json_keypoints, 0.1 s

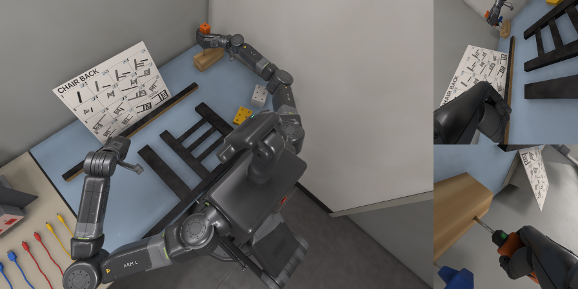R 766 -460 171, 97 -23 -9, 22 97 -10, 0, tips 16 38 121, 18 57 122, 5 45 120, -12 53 121, -28 60 108. L 480 230 153, 22 15 -97, -57 82 0, 0, tips 21 -44 80, 17 -48 124, 6 -43 75, -10 -40 66, -22 -39 60. Base. Camera 36 232 930, 25 -35 -90, -71 -70 7
{"right": {"points": [649.3, -432.9, 182.8, 763.3, -470.1, 172.4, 767.7, -450.7, 170.5], "thumb": [15.9, 37.7, 120.9], "index": [17.9, 56.9, 122.0], "middle": [5.0, 44.7, 120.0], "ring": [-12.2, 53.4, 121.2], "little": [-28.1, 59.8, 108.3]}, "left": {"points": [454.2, 212.2, 268.5, 474.7, 238.0, 152.7, 486.0, 221.5, 152.8], "thumb": [20.7, -44.2, 80.1], "index": [17.2, -47.7, 124.5], "middle": [5.9, -43.4, 74.8], "ring": [-10.1, -39.9, 65.8], "little": [-22.2, -38.8, 59.8]}, "base": [0.0, 0.0, 0.000]}

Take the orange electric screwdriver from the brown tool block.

{"right": {"points": [649.5, -431.9, 213.7, 763.4, -469.2, 202.4, 767.8, -449.8, 200.6], "thumb": [20.0, 69.3, 104.3], "index": [19.7, 38.4, 115.0], "middle": [5.1, 42.9, 118.8], "ring": [-12.2, 53.5, 121.1], "little": [-26.6, 56.8, 107.8]}, "left": {"points": [454.2, 212.7, 268.3, 474.6, 238.3, 152.4, 486.0, 221.9, 152.5], "thumb": [20.7, -44.3, 79.9], "index": [17.1, -47.5, 124.7], "middle": [5.9, -43.0, 74.4], "ring": [-10.2, -39.9, 65.7], "little": [-22.1, -38.9, 59.7]}, "base": [0.0, 0.1, 0.000]}
